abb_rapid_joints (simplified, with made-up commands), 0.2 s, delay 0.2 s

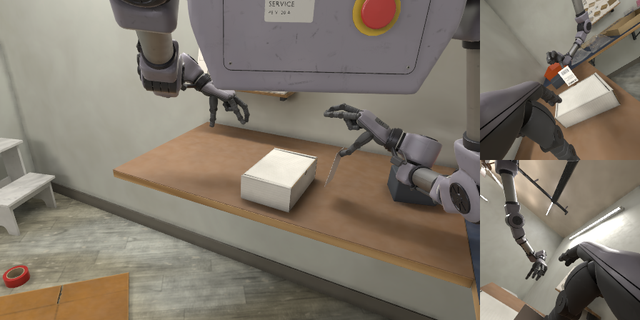R joints -7 17 81 -53 69 68, 426 -168 1033, 43 79 -44, 21 38 90, 96, tips 16 -18 120, 26 106 124, 5 107 126, -11 40 66, -27 38 59. L joints 49 10 30 -127 101 67, 574 146 1006, -6 -24 -97, 24 94 -24, 96, tips 15 12 123, 25 -101 126, 5 -107 125, -11 -40 66, -27 -38 60. Torso joints 587. Base. Camera -459 72 1350, 91 3 -42, 4 -100 2
T_ROB_R: MoveAbsJ [-7.3,17.2,81.0,-53.3,68.7,68.0], v10, fine, tool0;
T_ROB_R: g_MoveTo 96.0;
T_ROB_R: Set_thumb [16.0,-17.6,120.0];
T_ROB_R: Set_index [25.9,105.5,124.4];
T_ROB_R: Set_middle [5.0,106.5,125.5];
T_ROB_R: Set_ring [-11.3,39.9,65.7];
T_ROB_R: Set_little [-27.1,37.7,59.3];
T_ROB_L: MoveAbsJ [49.1,9.6,30.1,-126.8,100.5,67.1], v10, fine, tool0;
T_ROB_L: g_MoveTo 96.0;
T_ROB_L: Set_thumb [15.3,12.3,122.8];
T_ROB_L: Set_index [25.5,-101.2,125.8];
T_ROB_L: Set_middle [5.0,-106.7,125.1];
T_ROB_L: Set_ring [-11.3,-39.8,66.2];
T_ROB_L: Set_little [-27.1,-37.8,59.6];
Set_torso [587.2];
Set_base [0.0,0.0,0.0];

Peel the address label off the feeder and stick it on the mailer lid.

T_ROB_R: MoveAbsJ [-7.1,17.3,80.8,-53.3,68.8,68.0], v10, fine, tool0;
T_ROB_R: Set_thumb [15.3,-4.2,125.0];
T_ROB_R: Set_index [26.3,105.5,124.7];
T_ROB_R: Set_middle [5.0,106.5,124.7];
T_ROB_R: Set_little [-27.2,37.5,59.0];
T_ROB_L: MoveAbsJ [49.1,9.6,29.9,-126.9,100.4,67.0], v10, fine, tool0;
T_ROB_L: Set_thumb [15.2,12.4,122.9];
T_ROB_L: Set_index [26.1,-105.1,124.3];
T_ROB_L: Set_middle [5.0,-106.9,125.1];
T_ROB_L: Set_ring [-11.4,-39.6,65.8];
T_ROB_L: Set_little [-26.9,-38.0,59.1];
Set_base [0.1,0.0,0.0];
